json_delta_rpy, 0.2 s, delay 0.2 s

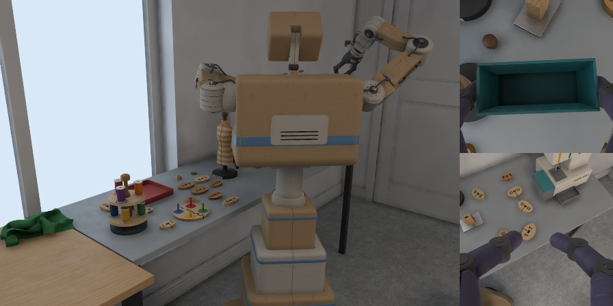R 491 -326 480, 68 19 -71, 26 -97 -1, 27, tips 0 -22 146, 0 22 146. L 442 75 161, 51 -12 -85, -21 -98 1, 104, tips 0 61 146, 0 -59 147. Base. Camera -1477 318 721, 95 -6 -30, -7 -100 0

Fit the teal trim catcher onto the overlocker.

{"left": {"position": {"x": -0.4, "y": 0.5, "z": -0.9}, "grip": 0.71}}
